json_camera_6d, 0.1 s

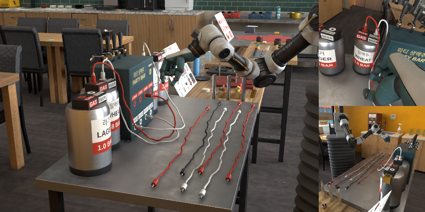R 33 -90 1475, -29 96 -5, -87 -24 43, 11, tips 15 28 124, 15 65 125, 7 43 74, -10 40 66, -21 39 59. Base. Camera 630, 0 -95 -30
{"arm": {"position": [0.033, -0.090, 1.475], "rotation": [-0.397, -0.164, -0.903, -0.872, -0.240, 0.427], "gripper": 0.011, "thumb": [0.015, 0.028, 0.124], "index": [0.015, 0.065, 0.125], "middle": [0.007, 0.043, 0.074], "ring": [-0.010, 0.040, 0.066], "little": [-0.021, 0.039, 0.059]}, "base": [0.000, 0.000, 0.000]}

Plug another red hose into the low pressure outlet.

{"arm": {"position": [0.028, -0.067, 1.462], "rotation": [-0.378, -0.201, -0.904, -0.884, -0.211, 0.416], "gripper": 0.011, "thumb": [0.015, 0.028, 0.124], "index": [0.015, 0.066, 0.125], "middle": [0.007, 0.043, 0.074], "ring": [-0.010, 0.040, 0.066], "little": [-0.021, 0.040, 0.059]}, "base": [0.000, 0.000, 0.000]}
